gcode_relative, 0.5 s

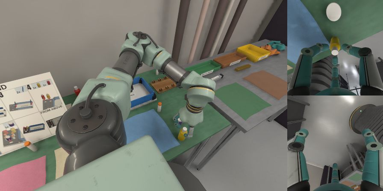R 265 -537 340, 0 0 -100, 0 100 0, 142, tips 0 -82 147, 71 41 147, -71 41 147. L 376 261 88, 0 0 -100, 100 -2 0, 40, tips 0 28 147, 24 -14 147, -24 -14 147. Base. Head 62 45. Camera 64 72 616, 33 62 -71, 88 -47 0

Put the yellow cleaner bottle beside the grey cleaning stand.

T2 G91 G1 X0.0 Y0.0 Z0.0 A0.0 B0.0 C0.0 S24.3
T2 M100 (thumb) 0.0 -8.4 0.2
T2 M100 (index) -7.0 4.4 0.7
T2 M100 (middle) 7.1 5.0 0.0
